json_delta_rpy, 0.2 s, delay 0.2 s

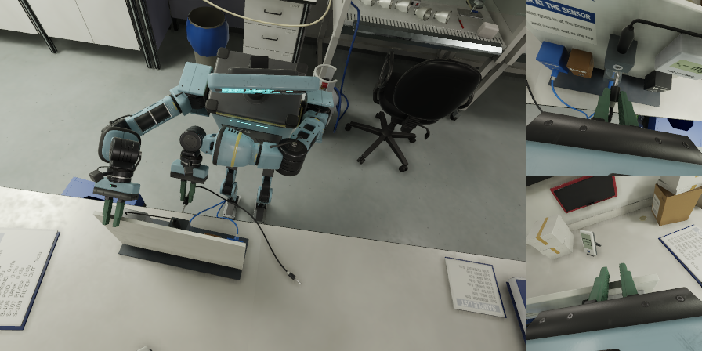R 661 -320 295, 84 0 -54, -1 -100 -2, 20. L 511 -151 228, 60 -2 -80, -2 -100 1, 16. Base. Camera 916 91 1123, -52 -1 -85, -17 98 10

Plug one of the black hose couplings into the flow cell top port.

{"left": {"position": {"x": 5.3, "y": 0.2, "z": -12.8}, "rotation": {"roll": 0.0, "pitch": 0.0, "yaw": 0.5}, "grip": 0.00}}
